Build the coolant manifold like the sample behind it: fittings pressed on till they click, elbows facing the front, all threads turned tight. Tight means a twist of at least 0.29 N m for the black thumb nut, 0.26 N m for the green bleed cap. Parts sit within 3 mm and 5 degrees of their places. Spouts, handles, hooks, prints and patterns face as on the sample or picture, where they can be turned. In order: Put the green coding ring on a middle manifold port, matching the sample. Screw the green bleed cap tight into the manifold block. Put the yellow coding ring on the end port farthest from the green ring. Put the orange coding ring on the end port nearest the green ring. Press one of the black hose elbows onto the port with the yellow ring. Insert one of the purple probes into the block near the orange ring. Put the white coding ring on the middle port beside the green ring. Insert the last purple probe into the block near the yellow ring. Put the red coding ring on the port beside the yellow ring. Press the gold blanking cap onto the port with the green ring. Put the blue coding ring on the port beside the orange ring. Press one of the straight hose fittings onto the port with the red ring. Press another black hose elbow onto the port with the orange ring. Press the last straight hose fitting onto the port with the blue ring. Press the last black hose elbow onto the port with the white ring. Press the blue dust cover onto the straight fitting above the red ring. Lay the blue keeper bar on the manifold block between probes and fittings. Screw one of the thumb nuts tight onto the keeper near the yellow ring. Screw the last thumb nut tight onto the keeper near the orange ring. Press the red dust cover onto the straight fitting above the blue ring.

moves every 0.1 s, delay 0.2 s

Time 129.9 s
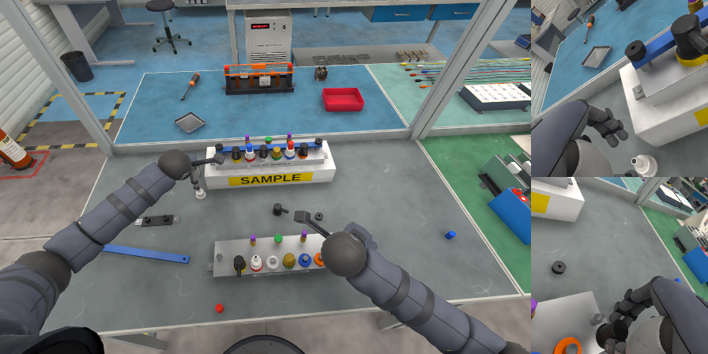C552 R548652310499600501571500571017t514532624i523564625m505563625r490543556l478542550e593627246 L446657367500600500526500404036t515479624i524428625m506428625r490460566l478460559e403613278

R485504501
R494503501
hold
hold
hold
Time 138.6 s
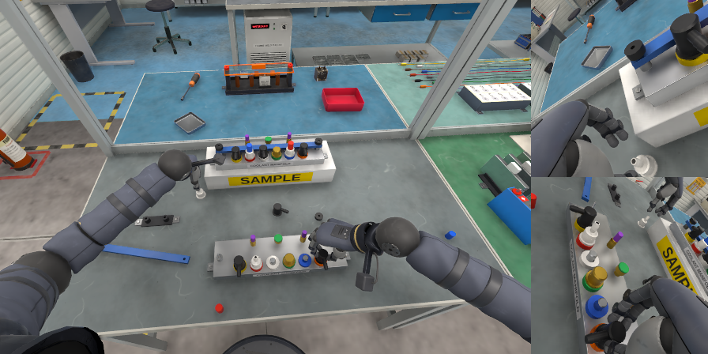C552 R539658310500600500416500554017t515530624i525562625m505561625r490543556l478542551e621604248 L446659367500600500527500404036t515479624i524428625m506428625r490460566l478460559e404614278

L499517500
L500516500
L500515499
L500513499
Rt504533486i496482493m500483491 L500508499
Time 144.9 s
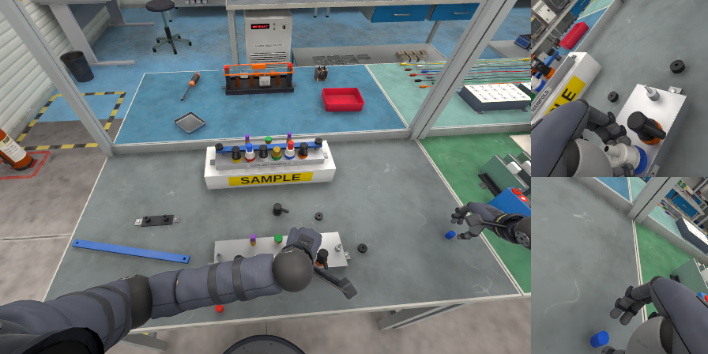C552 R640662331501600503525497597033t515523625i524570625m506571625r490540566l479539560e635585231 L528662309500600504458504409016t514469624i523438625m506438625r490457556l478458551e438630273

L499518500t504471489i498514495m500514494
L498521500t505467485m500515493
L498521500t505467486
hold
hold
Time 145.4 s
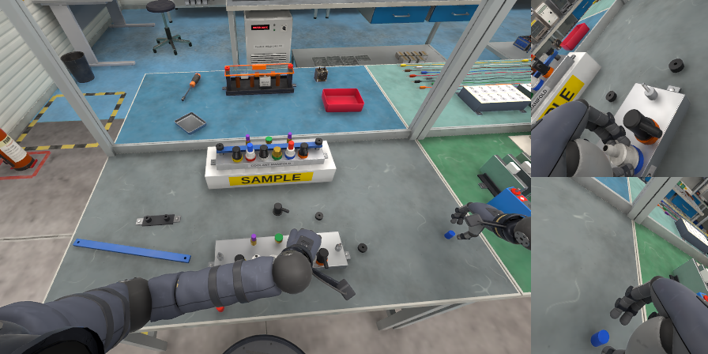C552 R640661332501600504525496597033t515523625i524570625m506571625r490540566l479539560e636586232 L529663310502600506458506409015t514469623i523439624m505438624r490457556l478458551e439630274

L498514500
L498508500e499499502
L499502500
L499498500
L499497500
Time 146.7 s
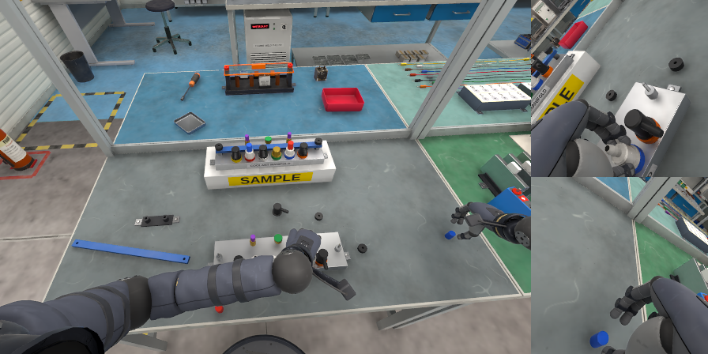C552 R640662331501600503525497597033t515523625i524570625m506571625r490540566l479539560e635585231 L528662309500600504458504409017t514470624i524438625m506437625r490457556l478458551e438630274

Lt500503500i500496500m500496500
L499498500t500508500i500491500m500492500r500502504l501502502
L499489500t500507500m500494500r500501503l501503503
L500480500t501504500i500496500r500502507l500502505
L499474503r500500504
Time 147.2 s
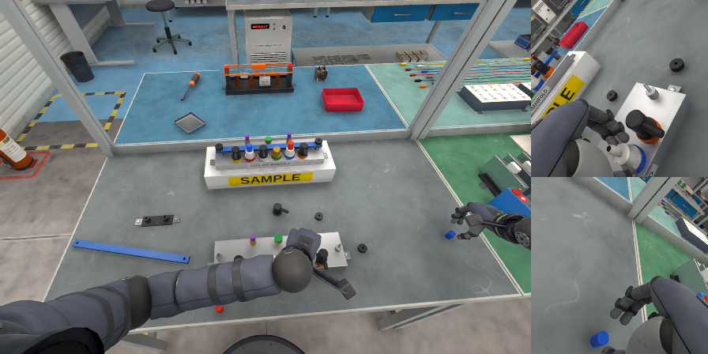C552 R640662331501600503525497597033t515523625i524570625m506571625r490540566l479539560e635585231 L528661309500600504458504409032t514476624i524430625m506430625r490458558l479460552e438630274

L497475508r500501503l500500502
L491485523499497500500r500500502l501500502e498493514
L486498537499493500500r500500502e494492514
L482505544499491500500r500500502e492492512
L482508545499492500500r500500502l500500502
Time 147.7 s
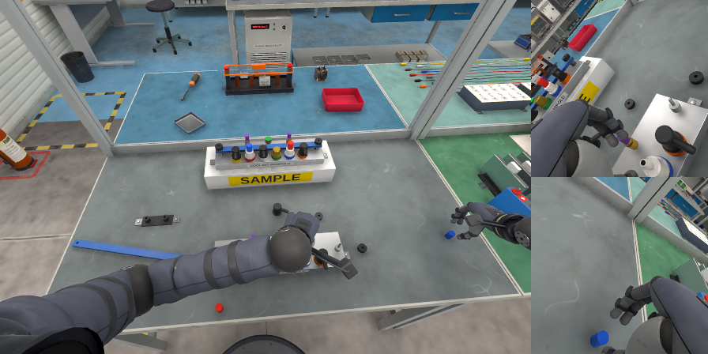C552 R640662331501600503525497597033t515523625i524570625m506571625r490540566l479539560e635586231 L524651318500600503463503407036t515479624i524428625m506427625r490459564l479461557e438627280

L482508545499492500500
L482509544499492500500r500501501
L484508542499492500500r500501501
L485509538499492499500
L489509529500494499500
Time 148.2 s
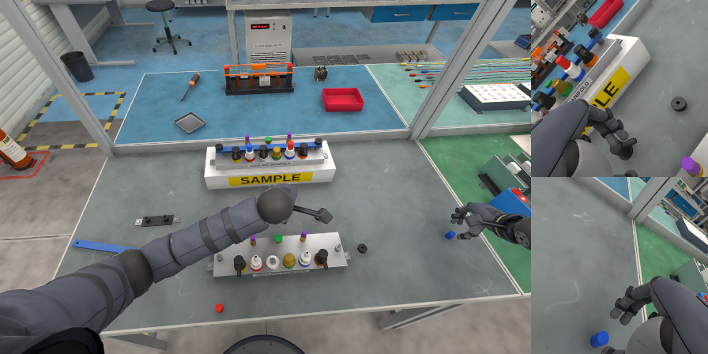C552 R640662331501600503525497597033t515523625i524570625m506571625r490540566l479539560e635586231 L515655340499600501477501403036t515479624i524428625m506427625r490459566l478461559e436624285

L492509519
L496505508
L499501502500500500500
hold
hold
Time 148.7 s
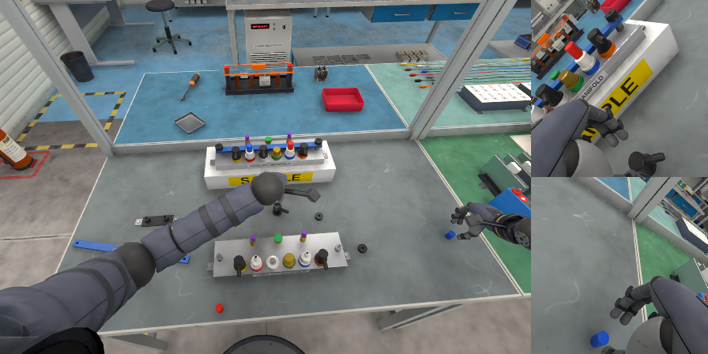C552 R640662331501600503525497597033t515523625i524570625m506571625r490540566l479539560e635586231 L511659352500600500483500401036t515479624i524428625m506427625r490460566l478461559e436622287

L500507499500501500500
L500514498500502500500
L499516499e497501498
L499515500
L500514500
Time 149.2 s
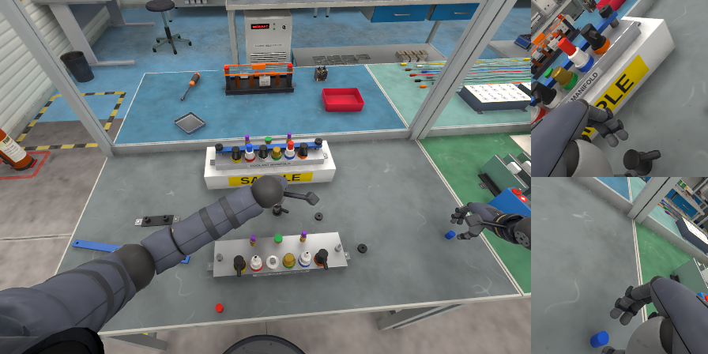C552 R640662331501600503525497597033t515523625i524570625m506571625r490540566l479539560e635586231 L511664351500600500482500402036t515479624i524428625m506427625r490460566l478461559e436622287

L500512499
L500507500
hold
hold
hold
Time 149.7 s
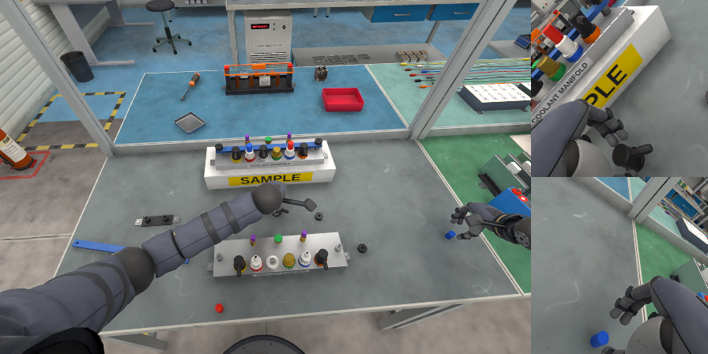C552 R640662331501600503525497597033t515523625i524570625m506571625r490540566l479539560e635586231 L511669351500600500482500402036t515479624i524428625m506427625r490460566l478461559e436623285

Lt500495500i500504500m500505500
hold
Li500504500m500505500
Lt500496500i500504500m500505500
Li500504500m500505500
Lt500496500i500504500m500505500
Lt500499500i500504500m501500500
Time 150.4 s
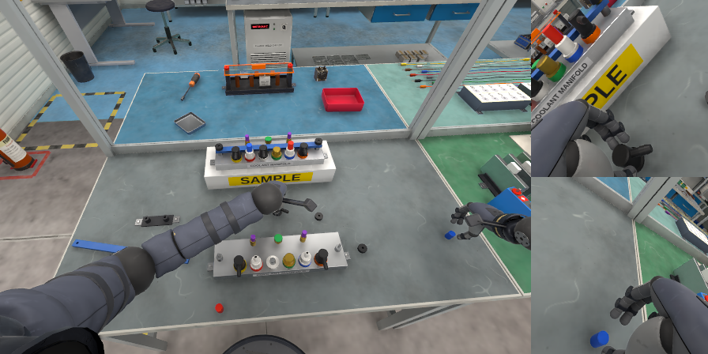C552 R640662331501600503525497597033t515523625i524570625m506571625r490540566l479539560e635586231 L511669351500600500482500402025t515473624i524432625m506433625r490460566l478461559e436623285

Lt500501500i500504500
Li500502500
Lt501486496i499505498m499508497r500500499l500500499
Lt502474491i498509496m499513495r500500497l501500497
Lt501481495i499506498m499508497
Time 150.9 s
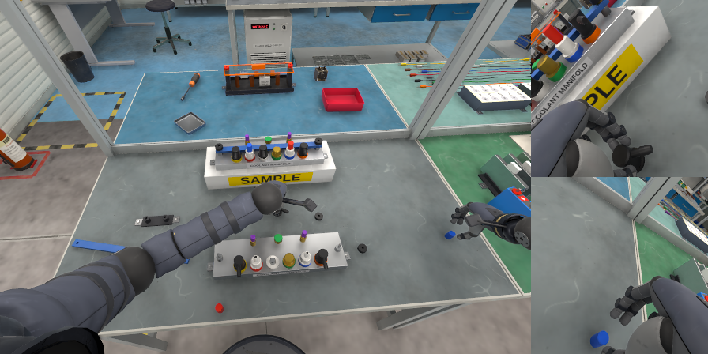C552 R640662331501600503525497597033t515523625i524570625m506571625r490540566l479539560e635586231 L511668351500600500482500402022t515473624i524437625m507435625r490460566l478461559e436623285

L500494499t501480494i499508498m500509497r500500497l501499497
L500482498t502477493i498511497m500511496r500500497l501499497
L499474494501502500500t502476491i498512496m500513495
L498472487500505500500t502475491i498514496m499514494r500500497l500500498
L498476482500510500500t502474490i498514495m499515494r500500497l500500498
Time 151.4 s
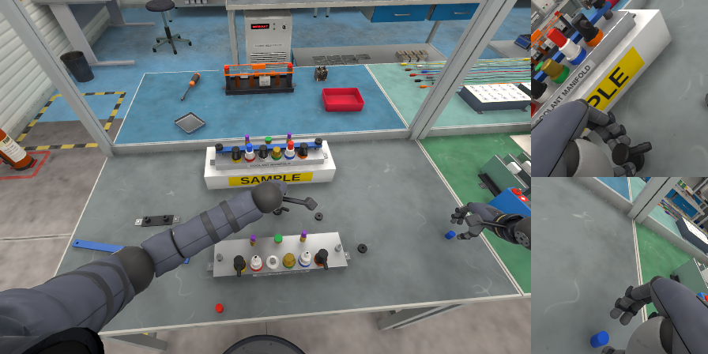C552 R640662331501600503525497597033t515523625i524570625m506571625r490540566l479539560e635586231 L511663351500600500481500402018t516469624i524437625m507437625r490460562l479460555e435622286

L498484481500515500500t502472489i498515495m499515493l500500498
L497492479500517501500t503468487i497516494m499517493r500499498l500499498e478493501
L497494477499518500500t503466485i497517494m499517492r500499498
L497495474499519500500t503465484i497517493m499518491
L497495473500519500500r499499499l500499499
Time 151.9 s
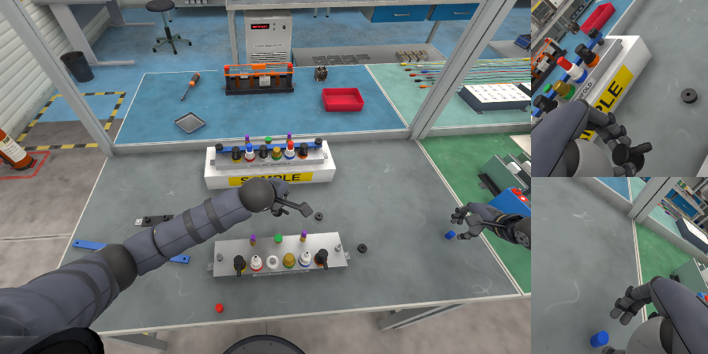C552 R640662331501600503525497597033t515523625i524570625m506571625r490540566l479539560e635586231 L510654340500600501458501409017t516470624i524438625m506437625r490460558l479460552e425620286

L497495472500518500500
L497495472499518500500
L497495473499518500500r500498499
L497495473500518500500
L497495474500518499500
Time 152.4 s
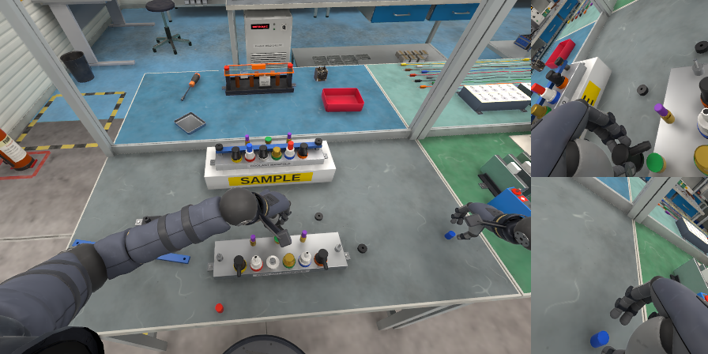C552 R640662331501600503525497597033t515523625i524570625m506571625r490540566l479539560e635586231 L508651325500600500429500430016t516469624i524438625m505438625r490459557l478458551e414616284

L497496477499518500500
L498498479499518500500
L499499482499517500500
L498504485499512500500
L499510486500505500500
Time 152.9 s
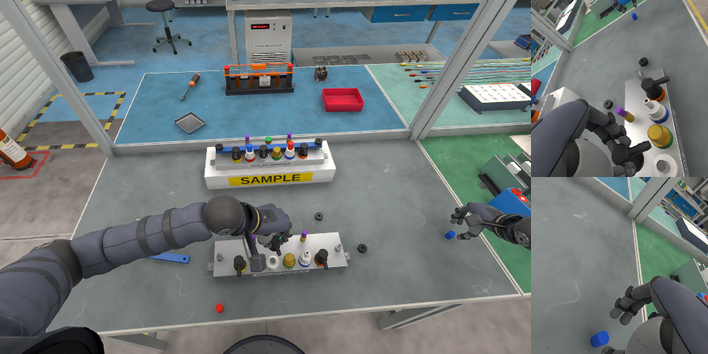C552 R640662331501600503525497597033t515523625i524570625m506571625r490540566l479539560e635586231 L507649312500600500409500458016t516469624i524438625m505438625r490457556l478458551e407612285

L499511489500501500500t502466485
L499505494
L499501499
hold
hold
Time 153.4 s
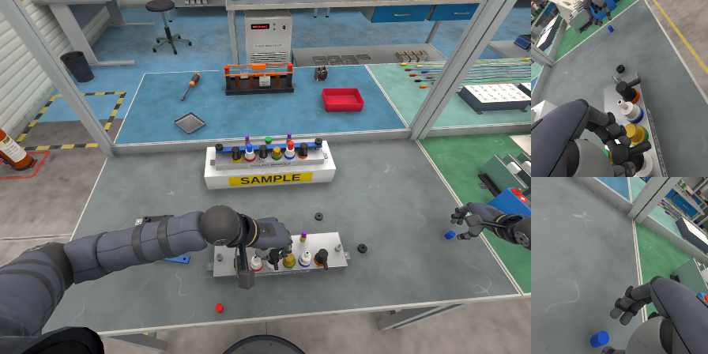C552 R640662331501600503525497597033t515523625i524570625m506571625r490540566l479539560e635586231 L507653307500600500406500465016t516469624i524438625m505438625r490457556l478458551e406612283

hold
L500502500500503500500
L499504500500505499500
L499506500500505499500
L499508500500504500500
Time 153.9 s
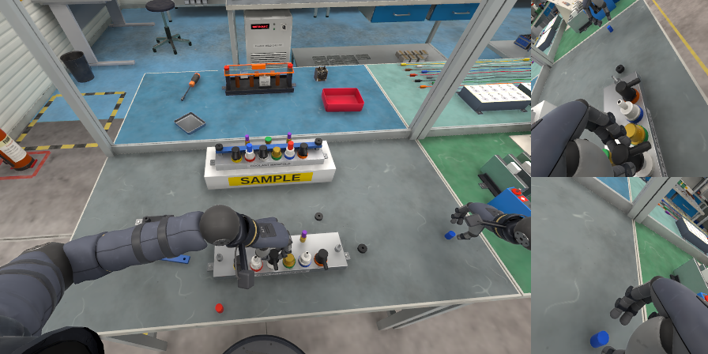C552 R640662331501600503525497597033t515523625i524570625m506571625r490540566l479539560e635586231 L506654307500600500405500468016t516469624i524438625m505438625r490457556l478458551e405612283

L500509500
L500510499
hold
L500502500
hold
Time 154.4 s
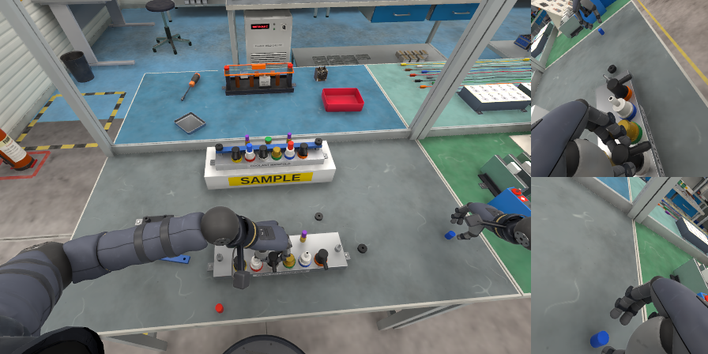C552 R640662331501600503525497597033t515523625i524570625m506571625r490540566l479539560e635586231 L506658307500600500404500472016t516469624i524438625m505438625r490457556l478458551e405612282

Lt501466485
L500500500
L500505500
L500511500
L499515500
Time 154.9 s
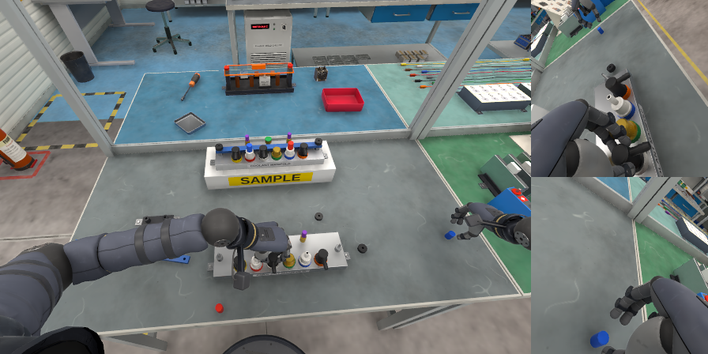C552 R640662331501600503525497597033t515523625i524570625m506571625r490540566l479539560e635586231 L506659307501600500404501472016t515469624i524438625m505438625r490457556l478458551e405612282

L499519500t504465484m500517492
L499520500
hold
hold
L498518500499500501500
hold
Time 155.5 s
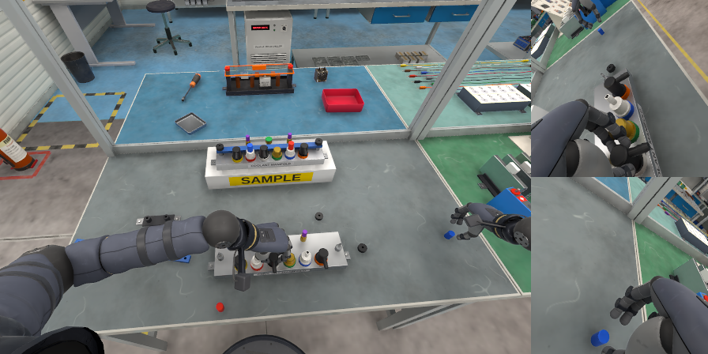C552 R640662332501600504525496597033t515523625i524570625m506571625r490540566l479539560e636586232 L507660308502600501404502472016t515471624i524440624m505439624r490457556l478458551e406613283

hold
L499512501
L499507501
L499502501
L499498500
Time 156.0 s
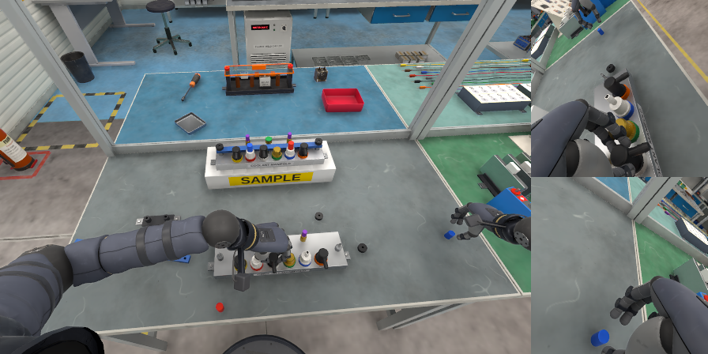C552 R640662332501600503525496597033t515523625i524570625m506571625r490540566l479539560e636586232 L507660307501600501404502473016t515470624i524440624m505439624r490457556l478458551e406613282

L499497500
hold
hold
R499506500t500502500i500499500m500498500
R499513500
R499516500m500499500
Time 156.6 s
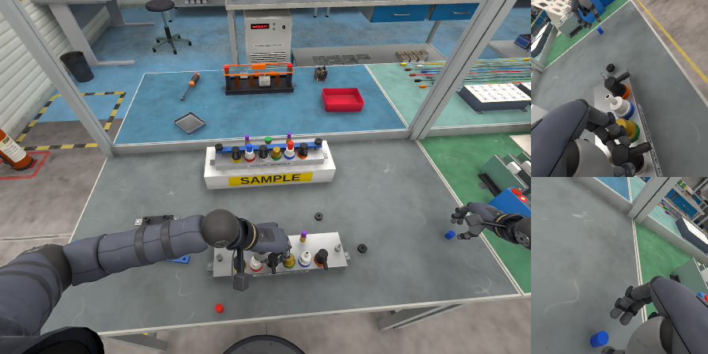C552 R640662331501600503525497597033t515523625i524570625m506571625r490540566l479539560e635586231 L506659306501600500404501472016t515470624i524438625m504438625r490457556l478458551e405612282

R499515500
R499514499
R499512499
hold
R500501500
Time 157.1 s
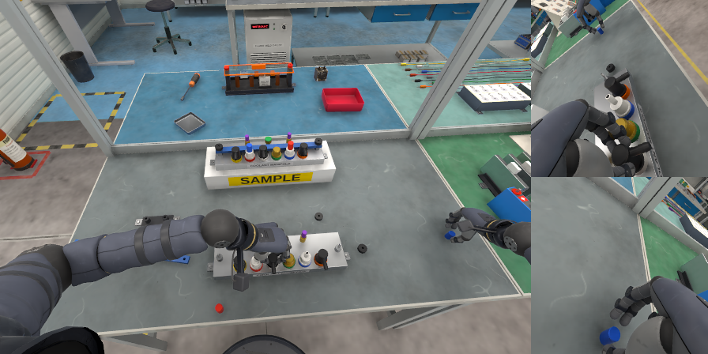C552 R640670331501600503525497597030t515525625i524569625m506569625r490540566l479539560e633591233 L506659306501600500404501472016t515470624i524438625m504438625r490457556l478458551e405612281

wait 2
R500500500
hold
Rt500506500i500495500m500495500 Lt501482494i498509497m501509496
Lt499500500i500501500m500501500
Rt500506500i500495500 Lt500501500i500499500m500499500
Rt500505500i500495500m500495500 Lt500502500i500497500m499498500
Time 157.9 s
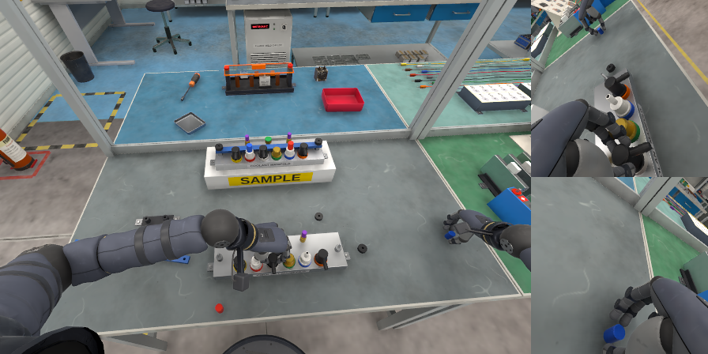C552 R640671331501600503525497597022t515529625i524566626m506566625r490540566l479539560e633591233 L506659307501600500404501472018t515471624i524438625m505437625r490457556l478458551e405612282

Rt500505500i500495500 Lt500503499i500496499m499496499
Rt500505500i500494500m500495500 Lt500505500i500494500m500494500r500501502l500501501
Rt500501500i500494500m500499500 Lm501495500r500503503l500502505
Rt500503499i500499500 Lm502497500r500501505l500501504
Rt501512496i499497498m500496498r500500499l500501499 Lt500501500r500501503l501502504
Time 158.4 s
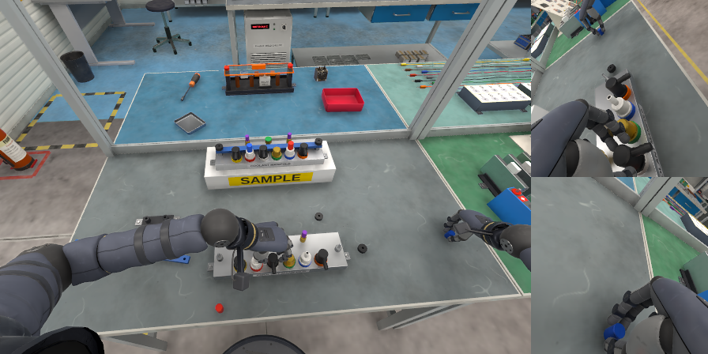C552 R640671331501600503525497597013t515533625i524559626m506561626r490540566l479539560e633591233 L506658307501600500404501472030t515476624i524431625m504431625r490458558l478460552e405612282

Rt502519494i498494497m499493497r500500497l501500497 Lr500500502l501501504
R498494499t502515495 L500495500r500500502l501501504
R494483499t502515495i499492498m499492497r500500497l501500497 L500484500r500500502l500499503
R482477497500499500500r500500497l501500497 L491475501r500500502l500500502
R466479494500496500500t501514495i499492497 L477472502r500500502
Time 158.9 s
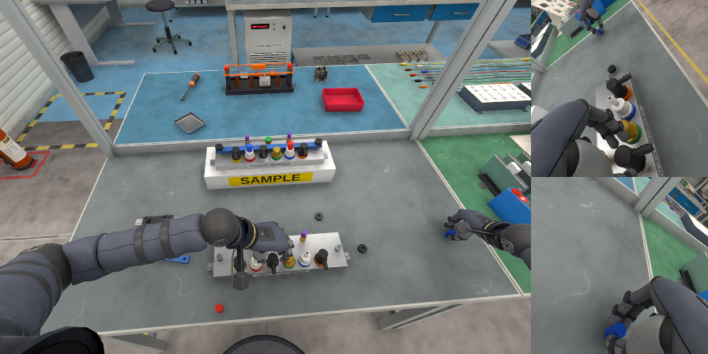C552 R639669331501600503525497597010t515536624i524559625m506561625r490540563l479539557e633591232 L506657306501600500404501472032t515477624i524430625m506430625r490459562l479461558e405612282

R454483492500493500500r500500497l500500498 L469478503500496500500r500500502
R447487492500490500500t501514495m500491496r500500497l500500498 L470489503500489500500r500500502
R446490492500488500500t501516494i498492497e501498498 L469498503499484500500
R446492491500489500500t501518493i498491497m500489495r500501498l500501498e499502500 L465503504500482500500r500501501
R447493491500490500500t501519493e497508501 L459505504500482501500
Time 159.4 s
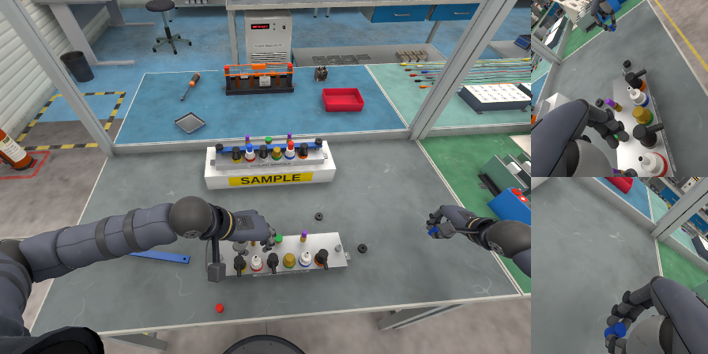C552 R614659327501600504510496599008t516536624i524558625m505561625r491540558l479539553e635586228 L492646308501600500409501459032t515477624i524430625m506430625r490459565l478461560e392603278

R446493491500491501500e495512503 L453507504500482501500e467472474
R445492491500491501500r499501499l500501499 L450508505500482500500
R445492491500490500500 L449508506500483500500
R446493491499490500500 L449508505500483500500
R447493491499491500500r500502499l500501500 L450508505500482500500
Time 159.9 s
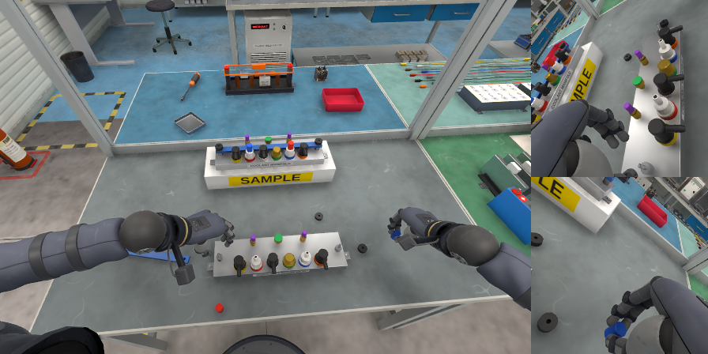C552 R584655322500600504492496600008t516537624i524558625m505561625r490541557l478541551e632593230 L466650310501600500428501430032t515477624i524430625m506430625r490460566l478461560e375588263

R447493492500491500500 L450508506500482501500
R446493492500490500500 L450508506500483501500
R446492491500490500500 L450508505500483500500
R446492491500491500500 L451507505500482500500
R446493491500491501500 L456507505499482500500
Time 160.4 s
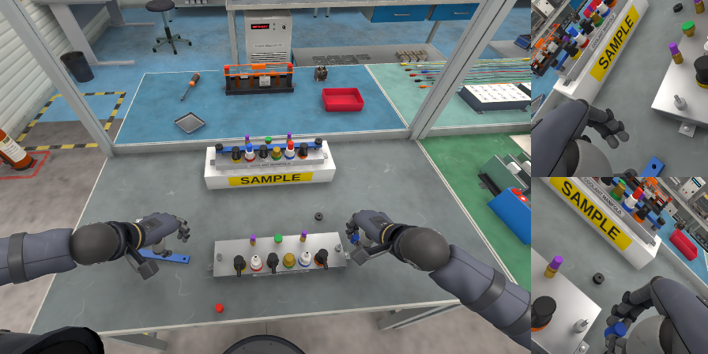C552 R554651316500600503474497597008t516537624i525558625m505561625r490543556l478542551e622607238 L438654313500600501455501411032t515477624i524430625m506430625r490460566l478461560e367566254

R447493491500490501500e472521523 L463506504499482500500
R447493492500490500500e470519525 L468506503500484500500
R446492492500491500500t500518493i497490496e465519525 L471506503500488500500
R446493491500490500500 L475507503500492500500
R446494491500489500500 L478508502
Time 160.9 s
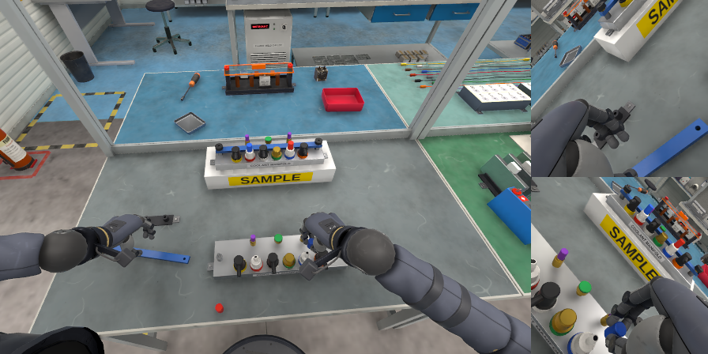C552 R524647311499600503457496590008t516537624i524558625m505561625r490543556l478542551e604619250 L417658315500600500483500401032t515477624i524430625m506430625r490460566l478461560e366555254

R450495491500489501500 L485506501
R457497493500491501500 L494503500
R467503494499495500500
R476508496500498500500
R485509497
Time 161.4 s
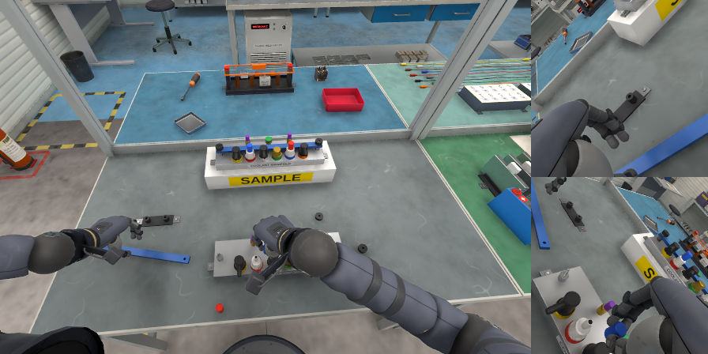C552 R499646306499600502443497582008t515537624i524558625m505561625r490543556l478542551e586626259 L411660316500600500487500401032t515477624i524430625m506430625r490460566l478461560e366554254

hold
Rt500518493m501488494
R501500500
hold
R501501499501500500500t501519493m500490496
